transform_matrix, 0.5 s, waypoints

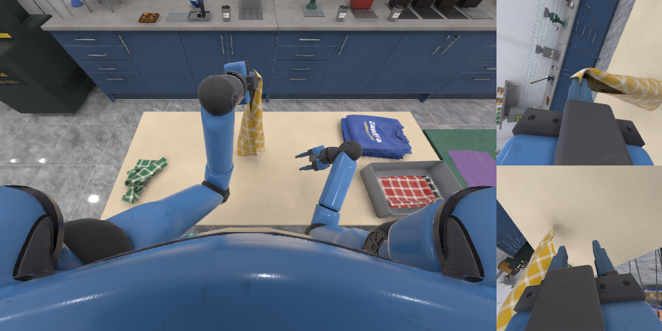R 473 -246 183, 25 52 -82, -83 -33 -46, 50. L 568 -5 543, 86 -30 -40, -46 -14 -88, 3. Base. Head 0 62. Camera 95 0 863, 47 0 -88, 0 -100 0
right matrix: 0.505 -0.826 0.251 0.473 -0.792 -0.328 0.516 -0.246 -0.344 -0.459 -0.819 0.183; gripper: 0.050
left matrix: -0.208 -0.458 0.864 0.568 -0.942 -0.144 -0.303 -0.005 0.263 -0.877 -0.401 0.543; gripper: 0.003
base: 0.000 0.000 0.000
head: 0.002 1.083

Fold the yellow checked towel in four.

right matrix: 0.481 -0.838 0.258 0.476 -0.783 -0.279 0.556 -0.242 -0.394 -0.469 -0.790 0.185
left matrix: -0.437 -0.313 0.843 0.551 -0.897 0.075 -0.436 -0.043 0.073 -0.947 -0.313 0.586; gripper: 0.004
